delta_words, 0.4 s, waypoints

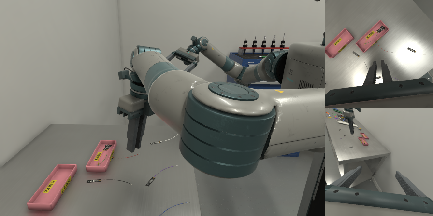R 35 245 1141, -69 49 -54, -70 -25 67, 128. L -85 348 587, -18 98 6, 56 5 83, 17. Camera 425, 0 36 93, 100 0 0

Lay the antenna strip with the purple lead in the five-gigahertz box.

R right 0 tipaway 0 L right 93 down 6 away 5 tipaway 3 ccw 31 tipleft 2
